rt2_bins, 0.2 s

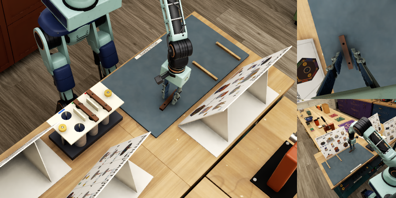R 569 52 37, 0 0 -100, -96 -27 0, 31. Base. Camera 1296 -801 1539, -41 42 -81, 62 78 9

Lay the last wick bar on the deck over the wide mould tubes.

0 128 128 124 128 128 128 198 128 128 128
